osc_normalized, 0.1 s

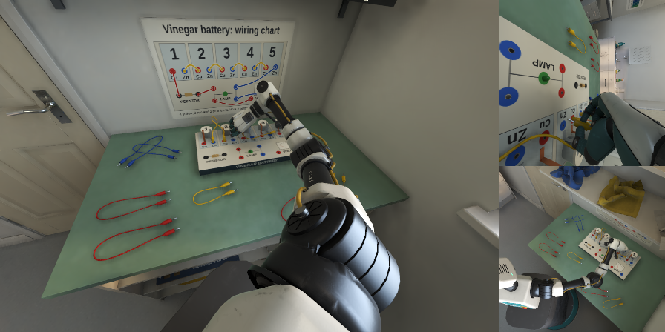R 516 -528 932, 64 2 -77, -8 100 -3, 2, tips 19 34 106, 19 56 108, 7 45 63, -10 43 56, -22 42 51. Base. Head -50 45. Camera 75 -69 1403, 40 -54 -74, -77 -64 5

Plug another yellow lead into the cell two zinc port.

[0.012, -0.007, -0.013, 0.021, -0.076, 0.031, 1.00, 0.000, 0.000, 0.000, 0.000, 0.000, 0.000, 0.000, 0.000, 0.000, 0.000, 0.000, 0.000, 0.000, 0.000, 0.000, 0.000, 0.000, 0.000, 0.000, 0.000]
